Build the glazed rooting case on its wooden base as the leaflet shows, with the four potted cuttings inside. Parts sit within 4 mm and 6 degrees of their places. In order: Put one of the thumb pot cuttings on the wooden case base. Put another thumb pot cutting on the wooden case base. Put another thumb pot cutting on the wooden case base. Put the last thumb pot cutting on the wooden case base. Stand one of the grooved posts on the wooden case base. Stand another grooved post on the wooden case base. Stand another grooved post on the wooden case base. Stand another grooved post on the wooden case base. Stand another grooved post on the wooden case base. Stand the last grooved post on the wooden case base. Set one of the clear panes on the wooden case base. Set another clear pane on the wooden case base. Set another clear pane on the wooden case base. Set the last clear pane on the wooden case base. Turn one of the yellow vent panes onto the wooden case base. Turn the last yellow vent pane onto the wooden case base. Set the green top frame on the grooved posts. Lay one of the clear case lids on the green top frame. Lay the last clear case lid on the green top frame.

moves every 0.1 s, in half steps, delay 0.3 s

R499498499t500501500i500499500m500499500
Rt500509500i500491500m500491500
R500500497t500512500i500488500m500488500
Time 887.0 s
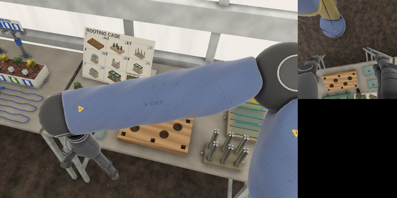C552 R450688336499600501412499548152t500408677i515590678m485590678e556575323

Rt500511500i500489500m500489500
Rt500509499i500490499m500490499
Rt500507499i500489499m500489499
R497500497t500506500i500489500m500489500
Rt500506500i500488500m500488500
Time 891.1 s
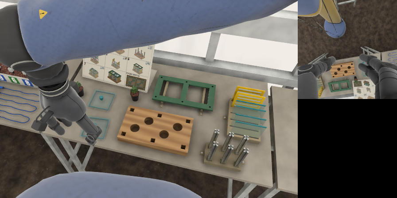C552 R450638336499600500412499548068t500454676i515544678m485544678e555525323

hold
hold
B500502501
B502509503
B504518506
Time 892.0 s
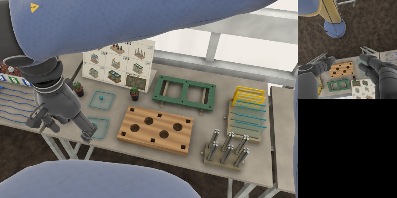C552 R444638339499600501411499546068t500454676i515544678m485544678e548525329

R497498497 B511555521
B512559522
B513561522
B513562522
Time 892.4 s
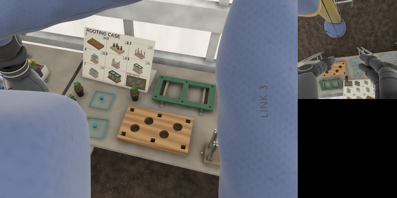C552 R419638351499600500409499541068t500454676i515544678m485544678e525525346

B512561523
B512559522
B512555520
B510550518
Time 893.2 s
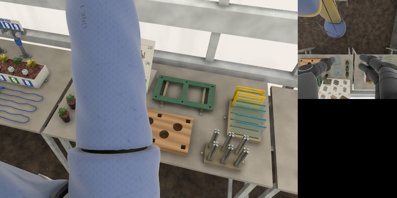C552 R364638372500600500405500530068t500454676i515544678m485544678e471525380

B502507503
hold
hold
hold
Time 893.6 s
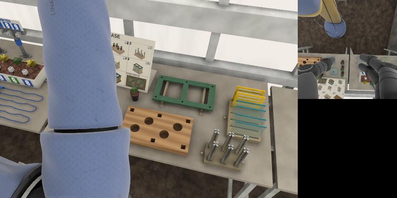C552 R356638375500600500404500528068t500454676i515544678m485544678e462525385

hold
R503518511500496500500
R511540523500492500500
R520562536500488500500
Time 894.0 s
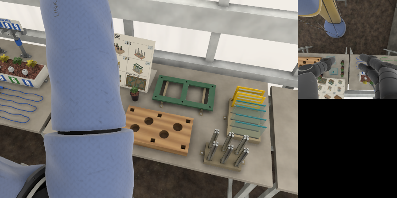C552 R356638375499600500404499528068t500454676i515544678m485544678e462525385

R527578546500484500500
R531588550500484500500e516544529
R530590552501482501500e515544527
R527588552501482501500e515546527
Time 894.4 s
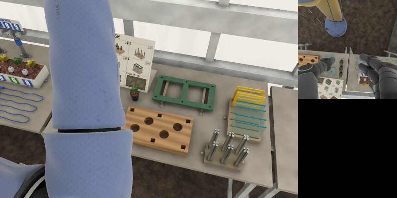C552 R360651383500600500402500519068t500454676i515544678m485544678e464532390

R527588552503482500500
R530588552503482500500
R530588552501482501500
R530590552500484500500e509552524
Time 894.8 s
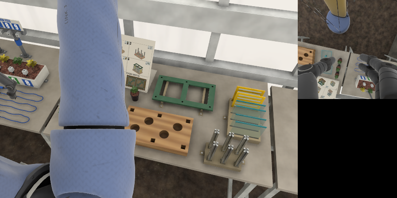C552 R366671395500600500400500506068t500454676i515544678m485544678e466542395

R528590553501484499500e504548521
R527588552503482500500e505550520
R527588552503482500500e508554520
R528588553503482500500e504552518
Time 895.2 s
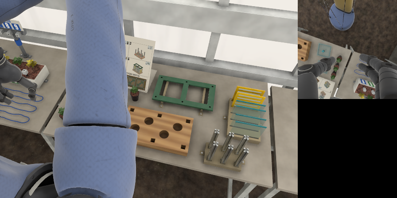C552 R373691407500600499400500493068t500454676i515544678m485544678e468553401

R528588553501482501500e504556518
R528590553501482501500e504558518
R527588552503482500500e512578522
R526588550503484500500e526602525
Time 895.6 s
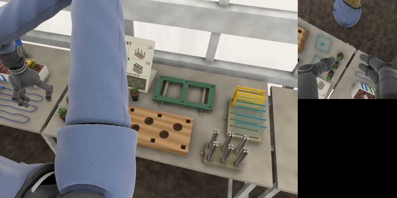C552 R379711419500600499402500479068t500454676i515544678m485544678e468564405

R524586546501486501500e535614522
R520576536501488501500e522592515
R514562523503492500500e515580510
R505542511503496500500e514564506
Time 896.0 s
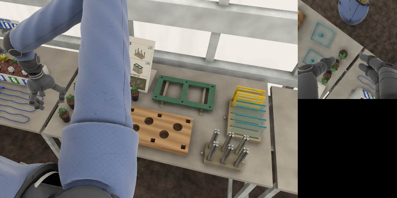C552 R384730430500600499405500467068t500454676i515544678m485544678e472584409

R501528501501498499500e513550505
hold
R499498499
hold
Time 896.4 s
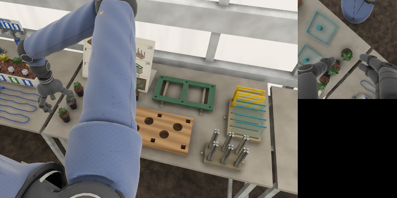C552 R386741434500600499407500463068t500454676i515544678m485544678e475598411

hold
R499498499
hold
hold
hold
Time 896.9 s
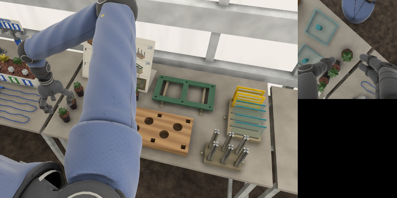C552 R386742434500600500407500463068t500454676i515544678m485544678e475598411

hold
R499516501
R500534503
R501552501
R501560499501500501500e511578500
R499560499e514582498
R500552497t500504500i500496500m500496500
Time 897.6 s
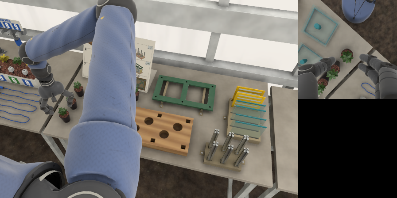C552 R386747435500600500407500463068t500454676i515544678m485544678e474604411

R499536499t500505500i500495500m500495500e497540497
R499522496t500505500e503536497
R499508496t500505500i500496500m500495500e501522499
R500502497t500505500i500496500m500496500e504510499
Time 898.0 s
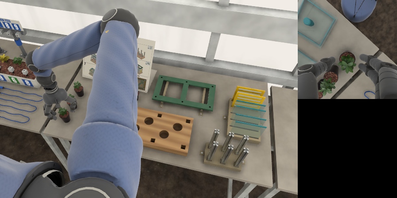C552 R387759435500600500407500463065t500455676i515543678m485543678e475617411

R500498500t500505500i500496500m500496500
Rt500505500i500496500m500496500
Rt500505500i500496500m500496500
Rt500505500i500496500m500496500
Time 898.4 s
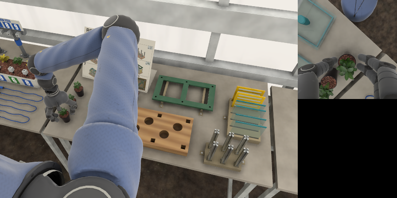C552 R387762435500600500407500463054t500461677i515538678m485538678e476619410

Rt500505500i500496500m500496500
Rt500505500i500496500m500496500
Rt500499500i500496500m500501500
Rt500503499i500499500m500499500
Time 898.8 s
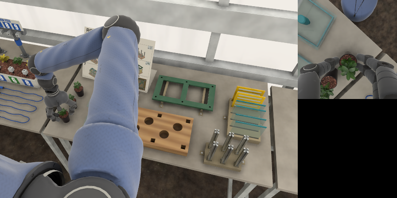C552 R387762435500600500407500463044t500467677i515534678m485534678e476619411

R499494499t500506498i500497499m500496499
R500476497t500510498i500496499m500494499
R507456496t500508498i500495499
R533440491i500494499m500493499
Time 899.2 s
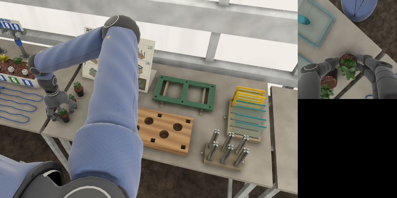C552 R387761435500600500407500463043t500468676i515533678m485533678e476619411

R561436483t500507498i500493499
R584444478500498500500e586454495
R598458476e594458491
R604470473497498500500e599464486
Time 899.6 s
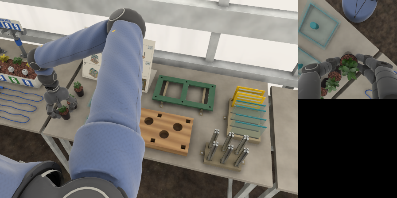C552 R393750433500600501407500463041t500469676i515533678m485533678e485611411

R604476473
R603484472
R604486473499498499500e593478473
R604488473
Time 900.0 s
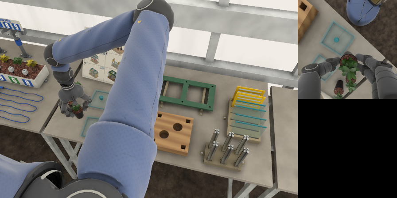C552 R415743428499600501408499462041t500469676i515532678m485533678e507603408

R604488473499498499500
R604492473e590482461
R603492474499498499500
R603494474
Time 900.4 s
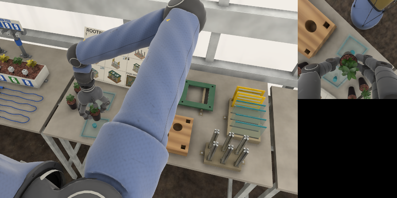C552 R439741423499600501408500461041t500469676i515532678m485533678e528598401

R604494473499498499500
R604494473e588484444
R604494473500498500500e582480441
R603494474
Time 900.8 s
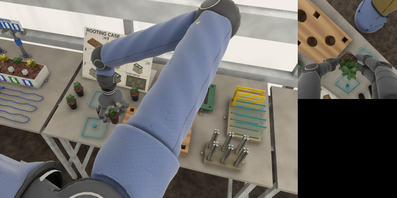C552 R462740418500600500409500459041t500469676i515532678m485533678e548595391

R601494473499498499500
R604498473
R603502474
R598508476500498500500e584536414
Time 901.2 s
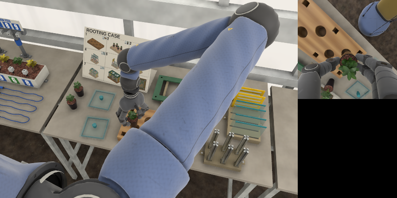C552 R485739413499600500409500458041t500469676i515532678m485533678e566591378

R593514476e589564405
R578522478e566556424
R557526485e537536454
R526528492e515524481
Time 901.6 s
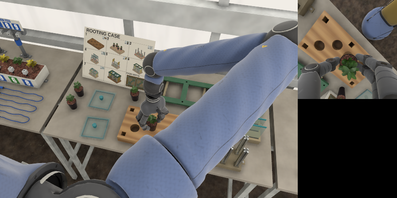C552 R507742408499600500410499457041t500469676i515532678m485533678e584598360

R506524497
hold
R497500497501498499500
hold
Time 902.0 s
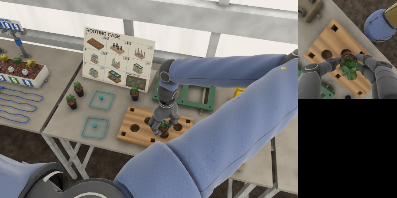C552 R515748406499600500410499457041t500469676i515532678m485533678e589603354

hold
hold
hold
R496496501
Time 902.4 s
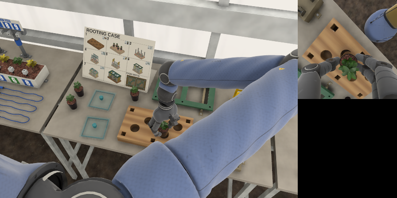C552 R515748405500600500410500456041t500469676i515532678m485533678e589603354

R496494501
hold
hold
hold
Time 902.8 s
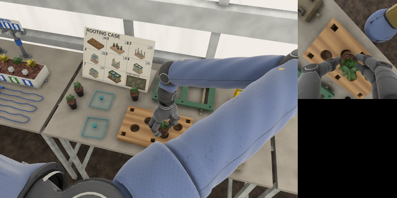C552 R515748406500600500410500456041t500469676i515532678m485533678e589603354

R501512504
R505526509501500499500
R506536506
R501538501
R497532497e494524506
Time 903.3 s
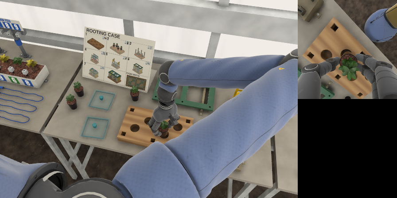C552 R516750407500600500410500456041t500469676i515532678m485533678e588605355

R497520500t500505499i500495499m500495499e494514506
R497508500t500502500i500498500m500498500
R497502500t500499500i500501500m500501500
Rt500498500i500502500m500502500
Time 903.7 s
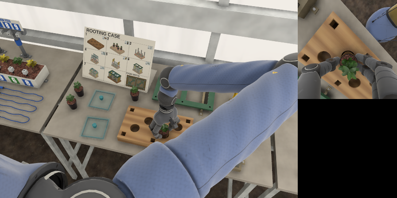C552 R516758407500600501410501456041t500469676i515532678m485533678e587609356

Rt500497500i500504500m500504500
Rt500496500i500505500m500505500
Rt500489500i500510500m500510500
Ri500508500m500508500
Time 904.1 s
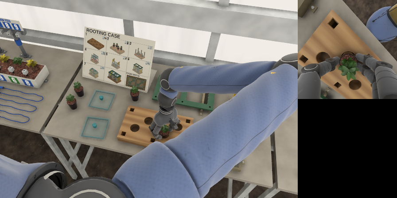C552 R516759407500600501410501456045t500467677i515534678m485534678e587610356

Rm500505500
R497498497t500497500
R499498496
hold
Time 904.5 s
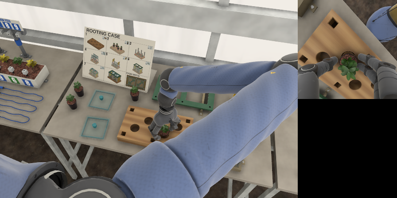C552 R516759408500600501410501456063t500457677i515542678m485543678e587610356

hold
hold
R497474500t500498500i500501500m500502500
R497448500
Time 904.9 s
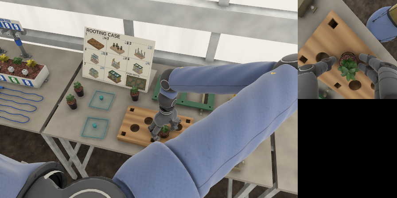C552 R516759407500600501410501456065t500456677i515543678m485543678e587610356

R499420499m500501500
R496402498
R490392501
R479394507e494438497
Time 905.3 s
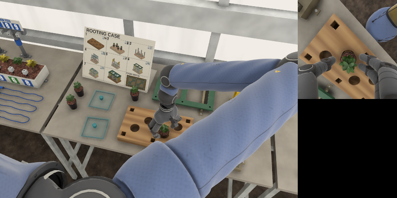C552 R516749407500600501410501456068t500454677i515544678m485544678e589605353

R453408517497502500500
R426428529
R408446537499502499500
R401468538e433484577
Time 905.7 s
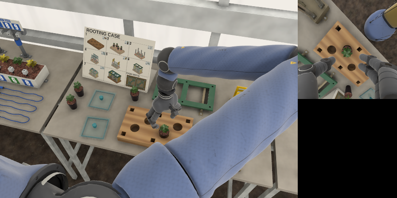C552 R512728409500600502410501457068t500454677i515544678m485544678e589592353

R397480540e430492577
R396488538500502500500e426502576
R394496537e429508570
R396500538e422508569
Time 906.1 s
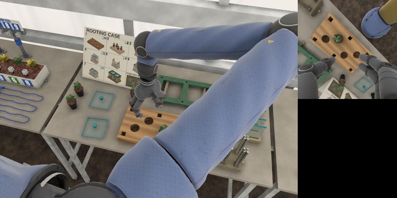C552 R492720417501600501409501458068t500454677i515544678m485544678e574587369

R396502538500502500500
R397504540
R397508540501502501500
R397512540e419518552
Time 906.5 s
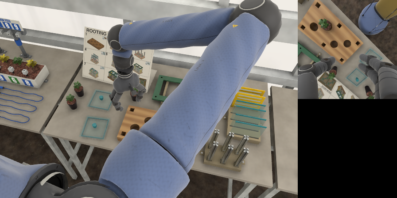C552 R469720425501600500409501459068t500454677i515544678m485544678e556589385

R397512540501502501500
R396512538
R397512537
R397512537501502501500e407518539
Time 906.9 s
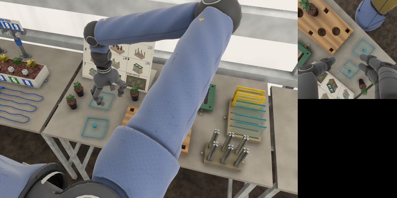C552 R447723434500600500408500460068t500454677i515544678m485544678e537593396

R396514538
R397516540503502500500
R399518538
R400520537
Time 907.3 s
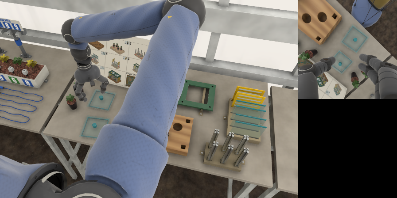C552 R425726443500600500408500462068t500454677i515544678m485544678e516597405

R403526537501502501500
R409530534e401532514
R427536528
R449538518
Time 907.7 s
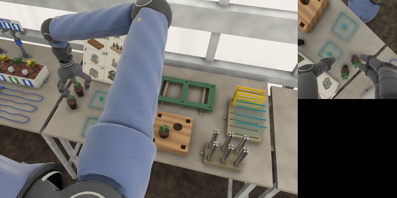C552 R404731451500600500407500463068t500454677i515544678m485544678e494604410

R474536508
R491522503
R501512499
hold
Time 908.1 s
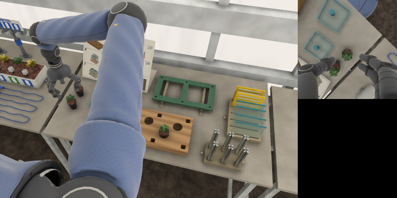C552 R392739455500600500407500463068t500454677i515544678m485544678e480610411

hold
hold
hold
hold
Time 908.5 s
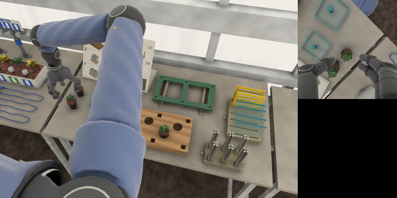C552 R392741455499600500407500463068t500454677i515544678m485544678e480611411

hold
R501500499
hold
R500498497
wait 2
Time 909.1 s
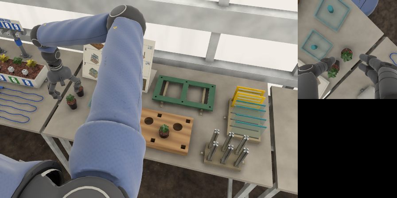C552 R392741456499600500407500463068t500454677i515544678m485544678e481611411

R500516500
R504536502
R503552500
R500558500
R497560497501500499500
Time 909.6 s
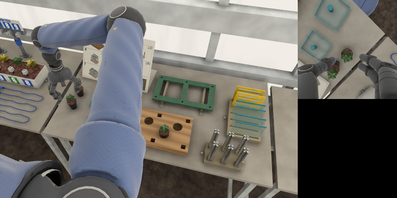C552 R393745456500600500407500463068t500454677i515544678m485544678e480614411

R497552497t500504500i500496500m500496500
R497536497t500505500i500495500m500495500
R500520497t500505500i500495500m500495500
R501508499t500505500i500495500m500495500
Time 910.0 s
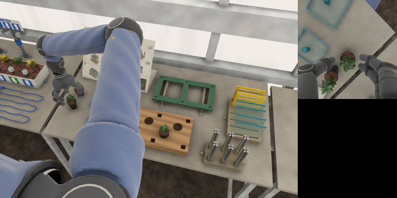C552 R393758456500600500407500463067t500454677i515544678m485544678e477623410

R501502499t500505500i500495500m500495500
Rt500505500i500495500m500495500
Rt500505500i500495500m500495500
Rt500506500i500494500m500494500
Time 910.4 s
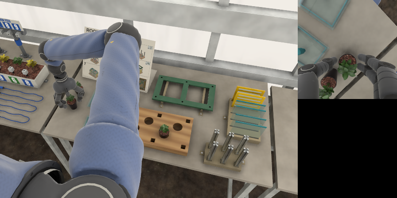C552 R393761456500600500407500463055t500461677i515538678m485538678e477625410

Rt500506500i500494500m500494500
Rt500506500i500495500m500494500
Rt500501500i500499500m500499500
Rt500504499i500497499m500497499
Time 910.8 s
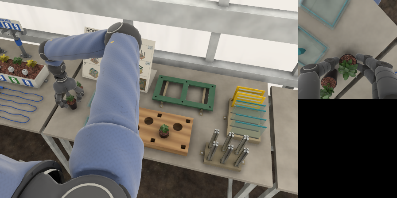C552 R393761456500600501407500463043t500467677i515531678m485532679e477625410

Rt500507497i500495498m500495498
R499494499t500510497i500494498m500493498
R500476497
R509456495i500494499m500493498
R536444488
R566442479
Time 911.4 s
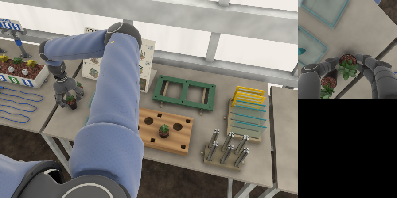C552 R393761456500600501407500463041t500468676i515530678m485532678e477624410

R590452473
R600464469499498501500
R601474467
R601478467499498499500e597476480
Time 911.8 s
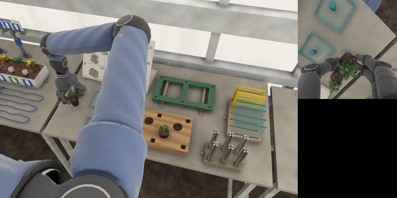C552 R403750453500600501407501463041t500468676i515530678m485532678e493616410

R601482467499498499500e591472477
R603484466
R604482470497498500500
R604492467
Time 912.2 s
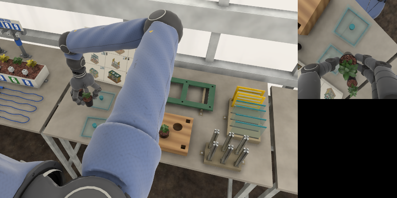C552 R425745447500600502408500462041t500468676i515530678m485532678e516611405

R603490469499498499500e587484461
R601490467499498499500e585480458
R601488467e585482453
R603488469500498500500e585486447
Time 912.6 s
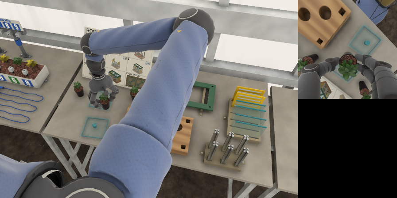C552 R448742441499600501408500461041t500468676i515530678m485532678e537606397

R601494467e581488446
R603496469499498499500
R598502470499498499500
R593510470
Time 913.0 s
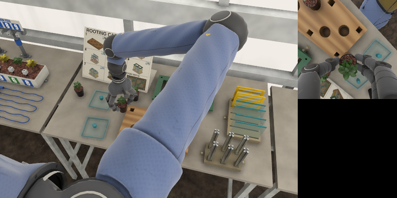C552 R471740434500600501409500459041t500468676i515530678m485532678e556602386

R576520475e549510456
R554528482499498499500e535512470
R529526489e519516485
R509520497e507514496
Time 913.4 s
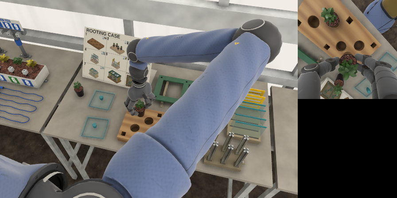C552 R492742428500600501409500458041t500468676i515530678m485532678e570602375

R497514497e501512501
Re501504499
hold
hold
